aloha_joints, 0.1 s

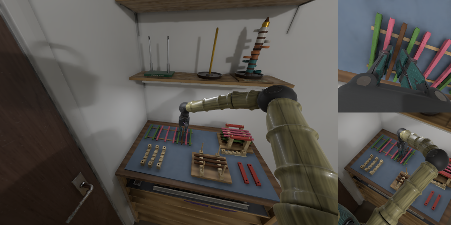R joints 111 32 49 87 -68 -64 60, 844 -204 75, 0 -1 -100, 30 96 -1, 21. Torso joints 671. Base. Camera 140 -10 694, 86 -9 -51, -11 -99 0
[1.939, 0.560, 0.856, 1.515, -1.195, -1.111, 1.052, 0.19, 0.671, 0.000, 0.000, 0.000]

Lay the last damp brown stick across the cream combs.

[1.924, 0.547, 0.857, 1.485, -1.189, -1.109, 1.036, 0.19, 0.671, 0.000, 0.000, 0.000]
